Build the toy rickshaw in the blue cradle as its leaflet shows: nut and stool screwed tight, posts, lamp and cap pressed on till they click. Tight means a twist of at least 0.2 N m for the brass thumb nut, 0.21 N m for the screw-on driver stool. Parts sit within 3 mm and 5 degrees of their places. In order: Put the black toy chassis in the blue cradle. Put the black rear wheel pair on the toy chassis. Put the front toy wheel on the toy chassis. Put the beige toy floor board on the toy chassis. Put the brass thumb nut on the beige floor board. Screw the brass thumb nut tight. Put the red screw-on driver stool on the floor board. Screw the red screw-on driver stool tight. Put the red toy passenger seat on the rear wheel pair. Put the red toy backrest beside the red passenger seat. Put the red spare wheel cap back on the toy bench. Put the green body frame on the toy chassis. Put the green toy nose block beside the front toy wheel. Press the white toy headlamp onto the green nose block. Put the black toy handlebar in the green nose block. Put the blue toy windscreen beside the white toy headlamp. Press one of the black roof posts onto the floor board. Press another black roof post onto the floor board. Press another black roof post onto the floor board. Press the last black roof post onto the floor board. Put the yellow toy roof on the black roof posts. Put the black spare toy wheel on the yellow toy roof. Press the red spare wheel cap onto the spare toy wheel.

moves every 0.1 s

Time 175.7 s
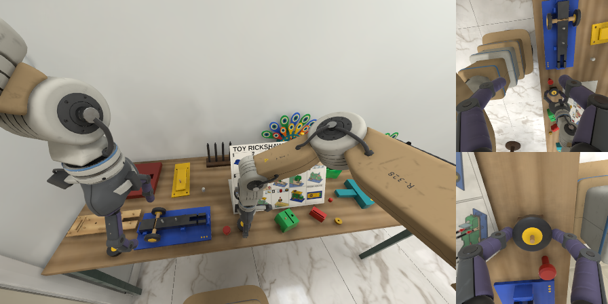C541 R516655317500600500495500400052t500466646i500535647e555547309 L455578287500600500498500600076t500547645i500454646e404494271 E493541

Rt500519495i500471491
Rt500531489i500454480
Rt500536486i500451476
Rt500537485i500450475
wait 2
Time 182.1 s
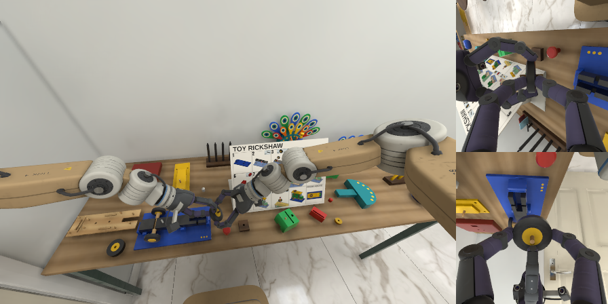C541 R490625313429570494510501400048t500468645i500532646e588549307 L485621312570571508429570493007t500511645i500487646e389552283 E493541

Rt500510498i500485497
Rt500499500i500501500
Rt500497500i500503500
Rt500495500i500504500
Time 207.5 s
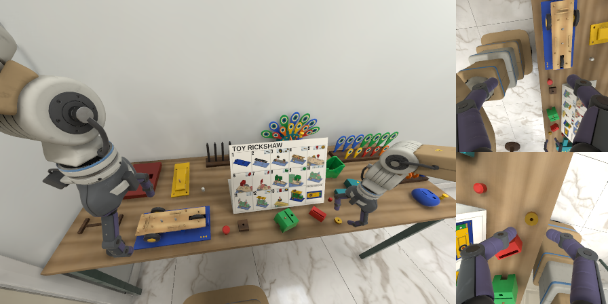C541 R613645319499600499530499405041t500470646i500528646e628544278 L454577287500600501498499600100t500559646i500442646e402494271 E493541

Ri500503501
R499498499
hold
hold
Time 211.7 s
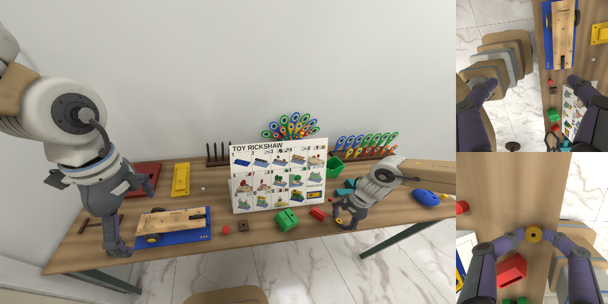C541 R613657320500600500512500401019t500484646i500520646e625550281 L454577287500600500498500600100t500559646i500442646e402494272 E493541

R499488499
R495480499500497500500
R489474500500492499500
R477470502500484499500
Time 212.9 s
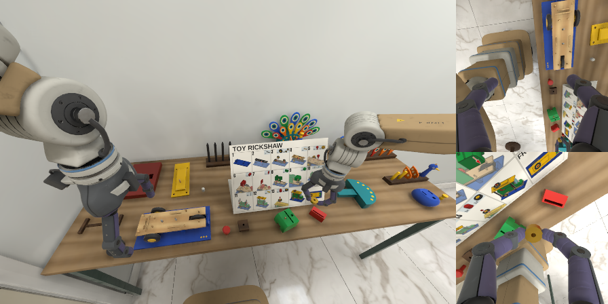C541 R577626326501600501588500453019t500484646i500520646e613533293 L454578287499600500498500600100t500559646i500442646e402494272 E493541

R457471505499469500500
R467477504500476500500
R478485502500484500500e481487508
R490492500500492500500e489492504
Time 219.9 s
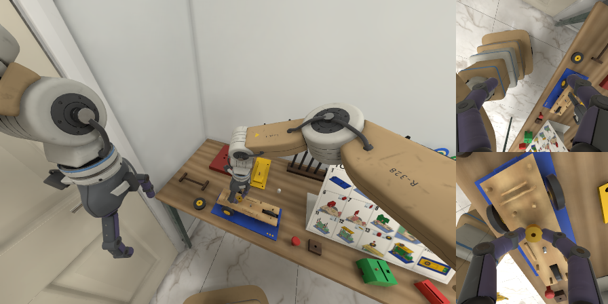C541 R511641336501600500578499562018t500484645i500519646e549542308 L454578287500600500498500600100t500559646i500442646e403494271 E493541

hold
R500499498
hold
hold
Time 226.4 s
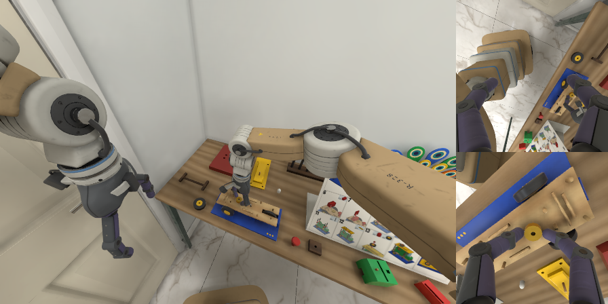C541 R512642336501600500444500583026t500480645i500523646e551550308 L454578287500600500498500600100t500559646i500442646e403494271 E493541

R500496499499441500500t500498500i500499500e493485499
R500498498500440500500t500497500i500499500e495488499
R501498499500441500500i500500501
R501499499500442500500t500498500i500501500
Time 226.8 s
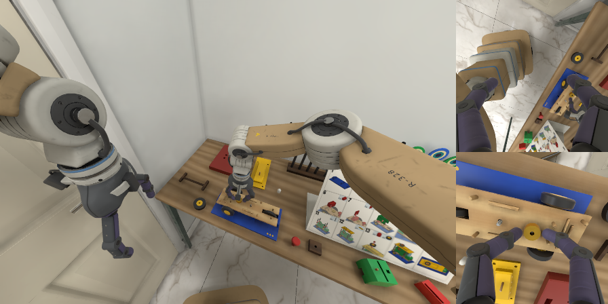C541 R511641337501600500401501514029t500478645i500523647e550545308 L454578287500600500498500600100t500559646i500442646e403494271 E493541

R501499498500441500500t500498501
R501498498500441500500
R501498499500441500500e497497499
R501498499500440500500e500502499
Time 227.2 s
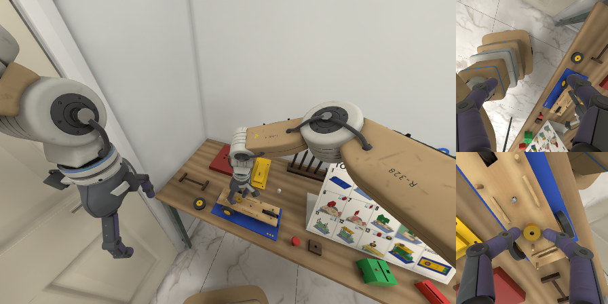C541 R511641337501600500424501435031t500476646i500524646e548541308 L454578287500600500498500600100t500559646i500442646e403494271 E493541

R501499498500441500500
R501499499500441500500e499501499
R501499499500442500500e500503499
R501499498500441500500e501504500
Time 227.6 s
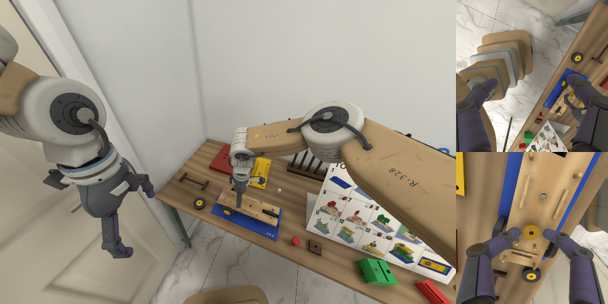C541 R512641337500600500496500400032t500476646i500524646e549541308 L454577287500600500498500600100t500559646i500442646e403494271 E493541

R501498499501440500500e501502500
R501498499500441500500
R501499499500441500500e498500499
R500499499500442501500e500502500
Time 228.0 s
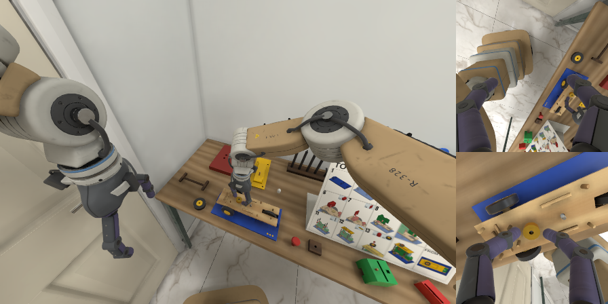C541 R512641337500600500572500430032t500476646i500524646e549541308 L454578287500600500498500600100t500559646i500442646e403494271 E493541

R501499498500440501500e502504501
R501498499500441500500e498502499
R501499499501442500500e499503500
R500501499501440500500e498504499
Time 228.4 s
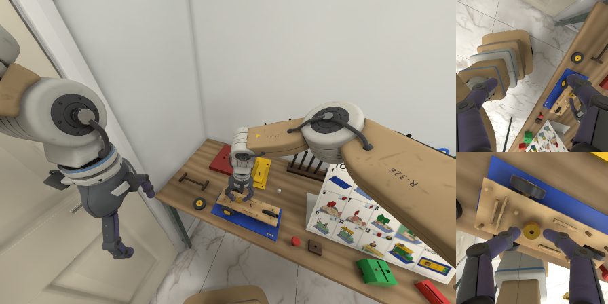C541 R511641337500600500600500507032t500476646i500524646e549541308 L454578287500600500498500600100t500559646i500442646e403494271 E493541

R501502499500440500500
R500503498500440500500
R501502499500444500500
R501501498500464500500
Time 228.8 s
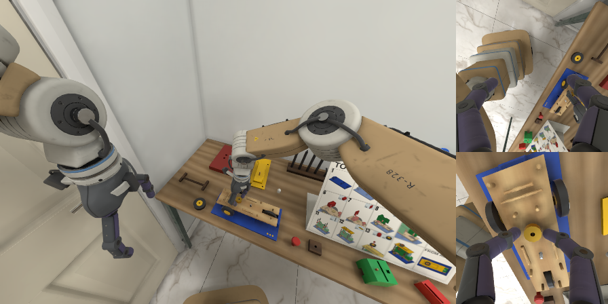C541 R511643336500600499562501578032t500476646i500524646e547540307 L454578287500600500498500600100t500559646i500442646e403494271 E493541

R501499499500487500500
hold
R501499499
Rt500506500i500495500
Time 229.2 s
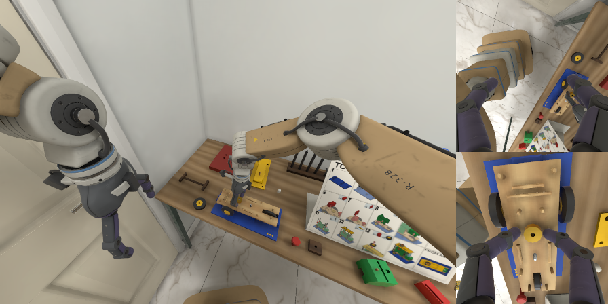C541 R512643336500600499553501585031t500476646i500524646e546539307 L454578287500600500498500600100t500559646i500442646e403494271 E493541

hold
Rt500506500
Rt500506500i500495500
R501499499500503500500t500506498i500491498
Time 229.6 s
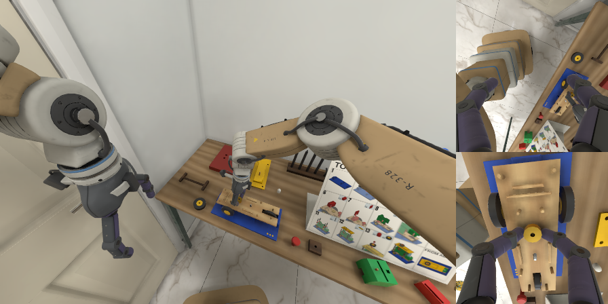C541 R511643336500600499553501585021t500482647i500520647e546539307 L454578287500600500498500600100t500559646i500442646e403494271 E493541

R501499499500523500500t500519491i500473487
R500499499501545500500t500530483i500458474
R500499499501557500500t500532480i500455469
R501499499500559501500t500533480i500454469
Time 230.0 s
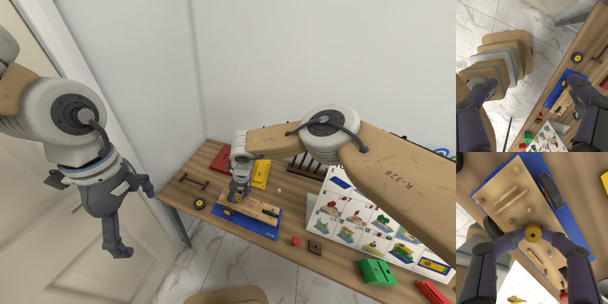C541 R511644337500600500592500539017t500484645i500518646e548543307 L454578287500600500498500600100t500559646i500442646e403494271 E493541

R501499499500559501500t500532481
R501499499500560500500
R501499499500560500500
R501499499500558500500
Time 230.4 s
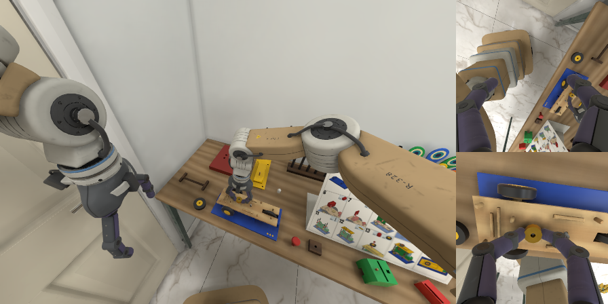C541 R511644337499600500590501457017t500484645i500518646e550548308 L454578287500600500498500600100t500559646i500442646e403494271 E493541

R501499499500559500500
R501499499500559500500
R501499499500560500500e498508498
R501499499500559500500e497503498
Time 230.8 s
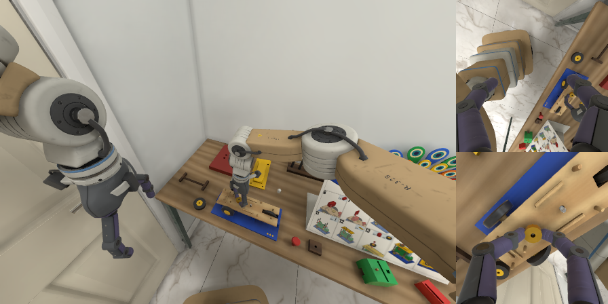C541 R511643337500600500528500404017t500485645i500518646e551552307 L454578287500600500498500600100t500559646i500442646e403494271 E493541

R501499498500559500500e496501499
R501499498500559500500e497501498
R501499499500560500500e496500498
R501499499500560500500e496500498
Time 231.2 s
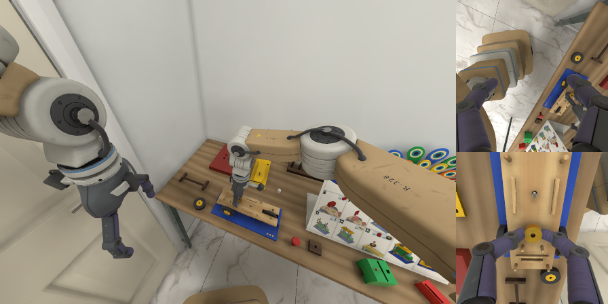C541 R511644337501600500448501415017t500485645i500518646e550552307 L454578287500600500498500600100t500559646i500442646e403494271 E493541

R501499499500560500500
R501499498500559500500e497501499
R501499498500559500500
R501499498501559500500e498498500
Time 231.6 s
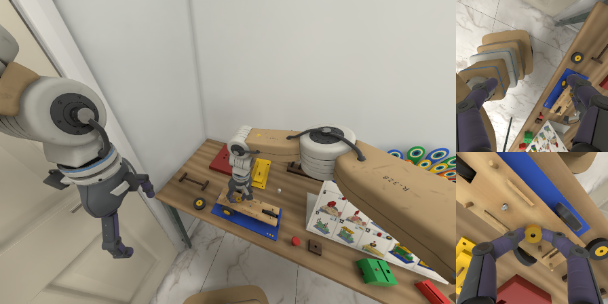C541 R511644337501600500402501482017t500484645i500518646e549552307 L454578287500600500498500600100t500559646i500442646e403494271 E493541

R501499498500560500500
R501498499500559500500e497499499
R501499499500559500500e498499499
R501499499501559500500e499499500
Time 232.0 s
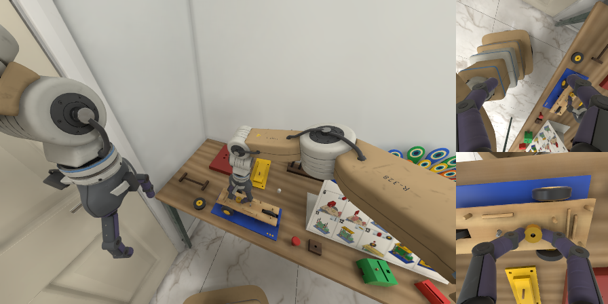C541 R511644337501600499421501561017t500484645i500518646e549552307 L454577287500600500498500600100t500559646i500442646e403494271 E493541

R501499498500560500500e499501499
R502499498500555500500t500524488i500463479
R502499499500536500500t500509497i500486495e500501499
R502498499t500499500i500501500
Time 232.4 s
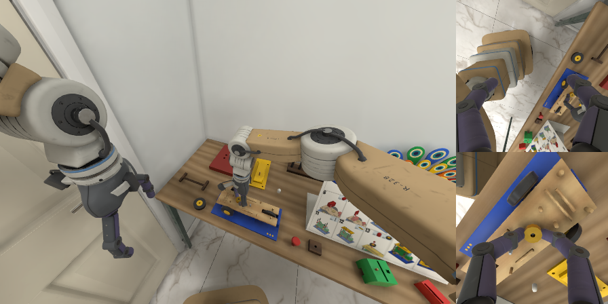C541 R511644337500600499471501596018t500483646i500518646e550553307 L454578287500600500498500600100t500559646i500442646e403494271 E493541

R502497499500495500500t500497500i500503500
R502497499500482500500t500496500i500504500
R501494499500465501500
R499492498500450501500
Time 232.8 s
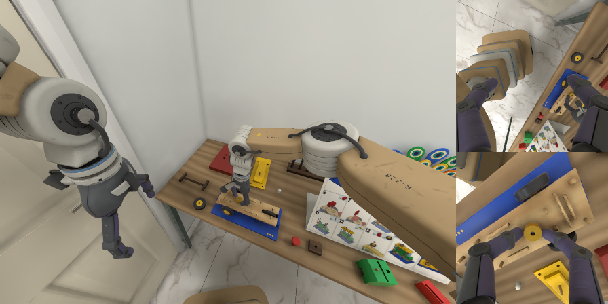C541 R511642337500600499441501581027t500479646i500522646e550550307 L454578287500600500498500600100t500559646i500442646e403494271 E493541

R500493498500442501500t500498500
R500496498500441500500t500498500i500501500
R501498499500441500500t500498500e493487498
R501499499500441500500
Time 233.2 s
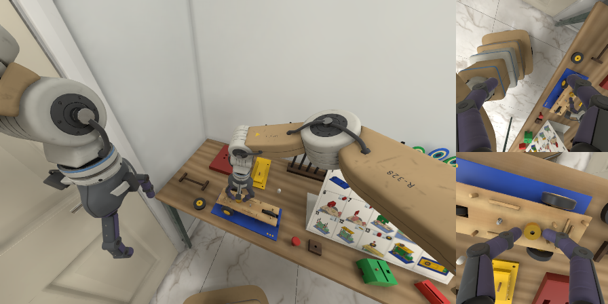C541 R511642337500600499401500511030t500477646i500523646e549545308 L454578287500600500498500600100t500559646i500442646e403494271 E493541

R501499498500440500500t500499500
R501498498500441500500e497497498
R501498499500441500500
R501499499500441500500e498501499
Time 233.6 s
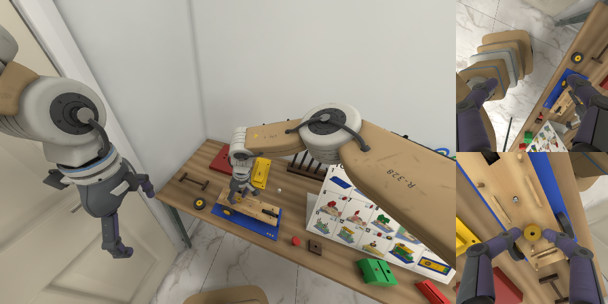C541 R511641337501600499425500434030t500476646i500523646e548542307 L454577287500600500498500600100t500559646i500442646e403494271 E493541

R500498498500441500500e500503500 Le500500501
R501499498500440501500
R501498499500441500500e498500498
R501500498501440500500e499503501
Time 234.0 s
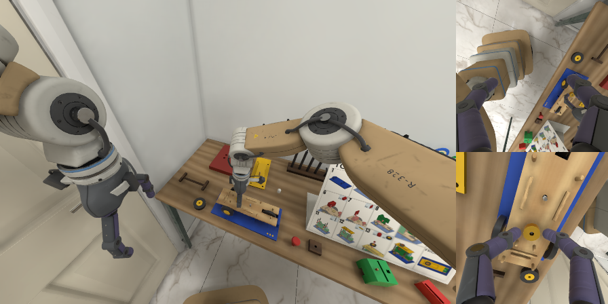C541 R511641337501600500500500400030t500476646i500523646e548541307 L454577287500600500498500600100t500559646i500442646e403494271 E493541

R500498499501440500500e499501500
R501498499500441500500e499501499
R501499499500442500500e499501499
R501499499500442500500e499501499
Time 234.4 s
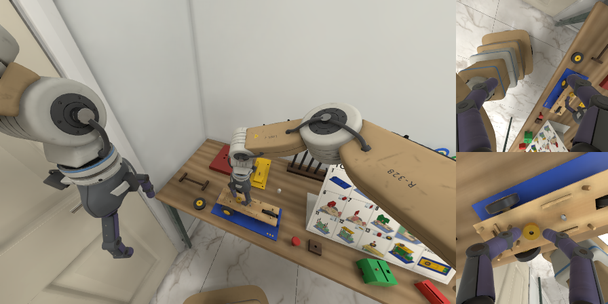C541 R511642337501600500574500433030t500476646i500523646e548542307 L454578287500600500498500600100t500559646i500442646e403494271 E493541

R501498499500440500500e499502500
R501498499500441500500e499502500
R501499499500441500500e501501500
R501499499501441500500e500501500 Le500501501
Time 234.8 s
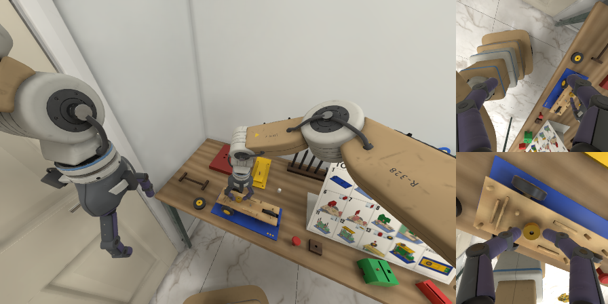C541 R511640337500600500599500510030t500476646i500523646e548540307 L454576286500600500498500600100t500559646i500442646e403493271 E493541

R501501498500442500500e499503499
R501501499500441501500
R501505497500440500500
R501501499500445500500e494496497
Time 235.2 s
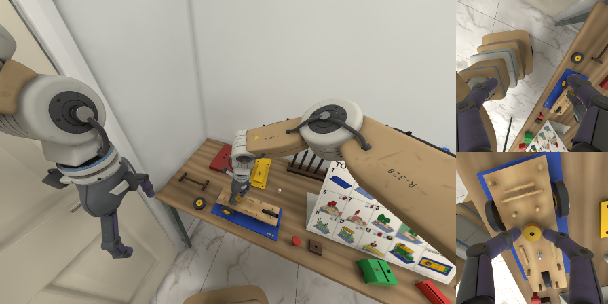C541 R511642337500600501559500581030t500476646i500523646e548540307 L454577287500600500498500600100t500559646i500442646e403494271 E493541

R501501499500465500500
hold
hold
R501498499500500500500
hold
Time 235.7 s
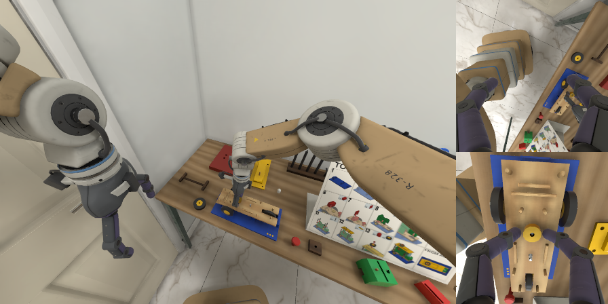C541 R511644337500600500540500592030t500476646i500523646e547540307 L454578287500600500498500600100t500559646i500442646e403494271 E493541

hold
Rt500504500i500496500
hold
Rt500504500i500496500
Rt500504500i500496500
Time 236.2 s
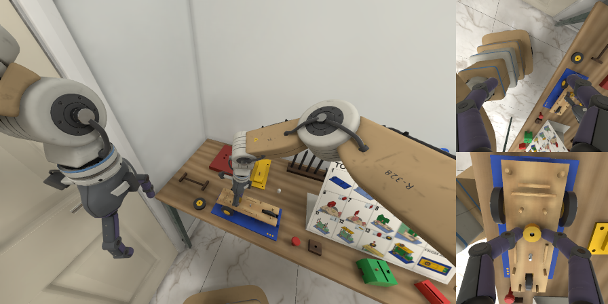C541 R511643337500600500540500591023t500480646i500519646e547540307 L454578287500600500498500600100t500559646i500442646e403494271 E493541

Rt500504500i500496500
Rt500501500i500499500
Rt500512495i500481492
Rt500525487i500464480
R501499499500504500500t500533481i500455469
R500499499500524500500i500456470
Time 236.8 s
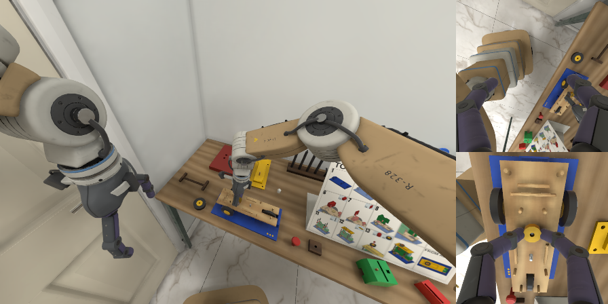C541 R511644337500600500545500589017t500483645i500517645e547540307 L454578287500600500498500600100t500559646i500442646e403494271 E493541

R500499499501546501500
R501499498501558501500
R501499499500561500500
R501499499499560500500
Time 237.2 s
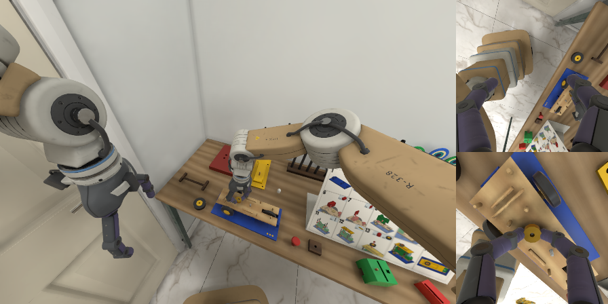C541 R511644337500600500595500530017t500483645i500517645e549545308 L454578287500600500498500600100t500559646i500442646e403494271 E493541

R501499498500562500500
R501499498500562500500
R502499499500562500500
R502499499500560500500
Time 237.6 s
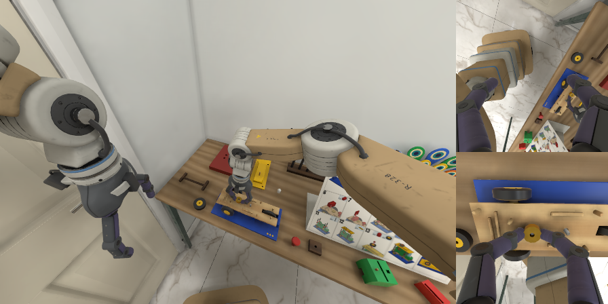C541 R511644337500600501584500446017t500483645i500517645e550550308 L454578287500600500498500600100t500559646i500442646e403494271 E493541

R502499499500561500500
R501499499500561500500e496503498
R501499499500561500500e495498499
R501499498500561500500
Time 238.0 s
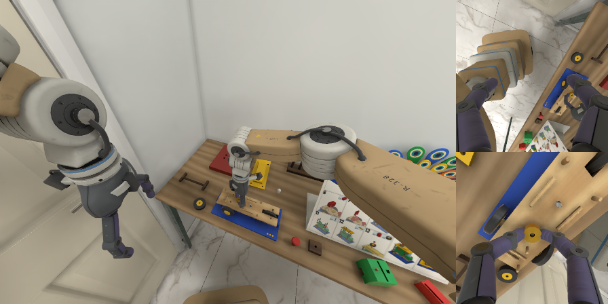C541 R511644337501600500515500401017t500483645i500517645e550552307 L454578287500600500498500600100t500559646i500442646e403494271 E493541

R501499498500560500500e496502499
R501499498500562500500e495500499
R501499498500561500500e496499499
R501499498500561501500e499501500
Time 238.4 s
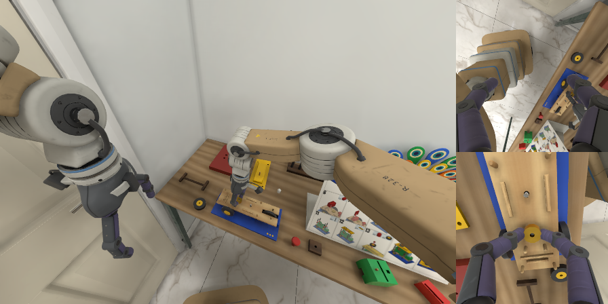C541 R511644337501600500434500425017t500483645i500517645e549552307 L454578287500600500498500600100t500559646i500442646e403494271 E493541

R501499498500561501500e499502500
R500499498500560500500e496501499
R500499499500562500500e496501499
R500499499500560500500e498502498
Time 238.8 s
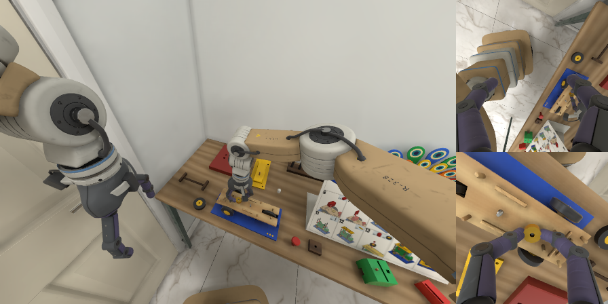C541 R511644337500600499400500501017t500483645i500517645e549552307 L454578287500600500498500600100t500559646i500442646e403494271 E493541

R501499499500560501500e499501501
R501499499500561501500
R501499499500561500500e499502499
R501499498500561500500e499500500
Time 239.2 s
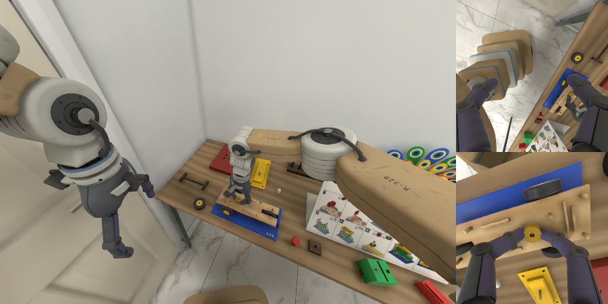C541 R511644337500600499435500576017t500483645i500517645e550553307 L454578287500600500498500600100t500559646i500442646e403494271 E493541

R501499499500557500500t500524488i500464480
R501499499500537500500t500509497i500487496
Rt500499500i500501500
R501498499500495500500t500497500i500503500
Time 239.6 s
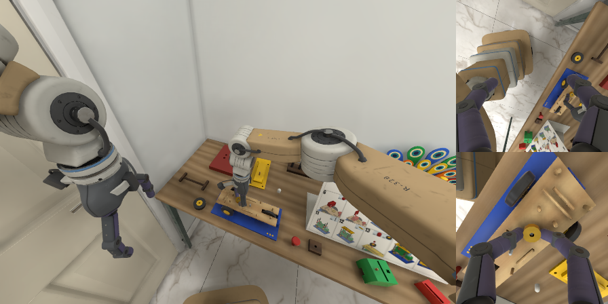C541 R511644337500600499473500596021t500481645i500518646e550553307 L454577287500600500498500600100t500559646i500442646e403494271 E493541

R501496499500483500500t500497500i500503500
R501493498501466500500i500502500
R500491498501450500500e499485501
R501493498500442500500t500500499e495484501
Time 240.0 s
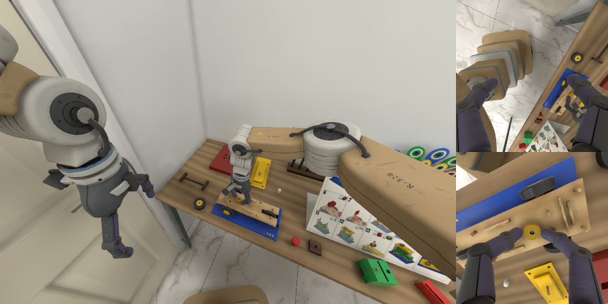C541 R511642337500600500428500569026t500479645i500521646e551550308 L454577287500600500498500600100t500559646i500442646e403494271 E493541

R500496498500440500500e494486500
R501498498500441500500t500499500i500502500e494488500
R501499499500441500500t500498501
R501498499500440500500
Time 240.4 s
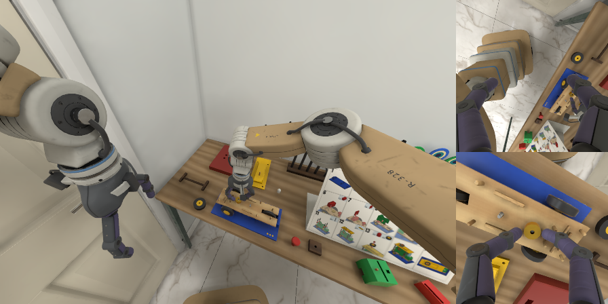C541 R511642337500600500400500492028t500477645i500522646e549545308 L454578287500600500498500600100t500559646i500442646e403494271 E493541

R501498498500441500500t500498501i500502501
R501498499500442500500e496498499
R501499499500442500500e498503499
R501499499500442500500
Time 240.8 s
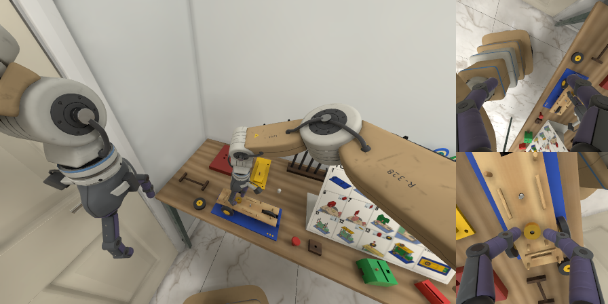C541 R511642337500600499439500421031t500476646i500524647e548542307 L454578287500600500498500600100t500559646i500442646e403494271 E493541

R501499498500440500500e498502499
R501498498500441500500
R501499498500442500500e498503500
R501498499501441500500e499502501
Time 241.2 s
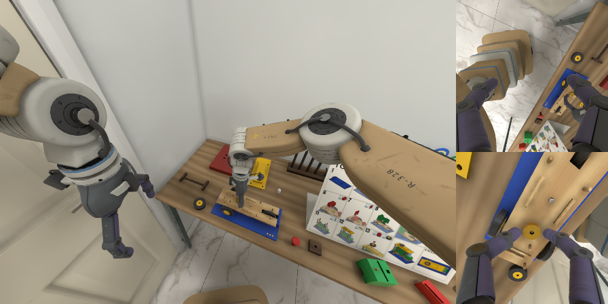C541 R511642337501600499518499402031t500476646i500524647e548542307 L454578287500600500498500600100t500559646i500442646e403494271 E493541

R501499499501441500500e500503500
R501498499500441500500e499502499
R501499499500441500500e498502500
R501499498500440500500e499500499
